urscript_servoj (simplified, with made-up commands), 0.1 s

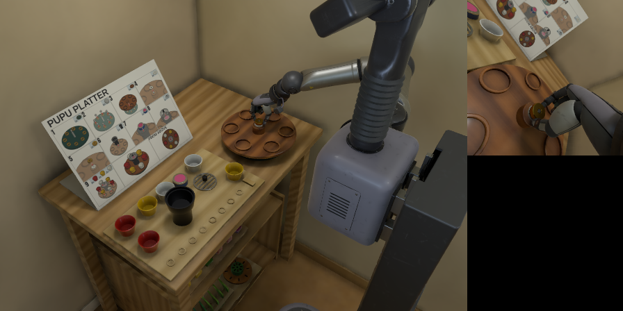R joints 91 83 68 105 65 35 -149, 491 -328 93, 1 1 -100, 100 9 1, 11, tips 10 22 104, 14 56 105, 6 37 57, -8 34 51. Torso joints 810. Base. Camera -109 624 975, 44 -59 -68, -80 -60 0
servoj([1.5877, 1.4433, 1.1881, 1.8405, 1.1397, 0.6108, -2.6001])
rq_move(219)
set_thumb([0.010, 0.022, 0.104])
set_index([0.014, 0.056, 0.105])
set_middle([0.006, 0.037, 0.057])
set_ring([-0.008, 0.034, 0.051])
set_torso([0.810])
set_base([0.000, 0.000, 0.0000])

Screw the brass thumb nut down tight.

servoj([1.5878, 1.4413, 1.1880, 1.8419, 1.1389, 0.6116, -2.5977])
rq_move(211)
set_thumb([0.011, 0.019, 0.104])
set_index([0.014, 0.058, 0.105])
set_middle([0.006, 0.037, 0.059])
set_ring([-0.008, 0.034, 0.052])
set_base([0.000, 0.000, 0.0004])
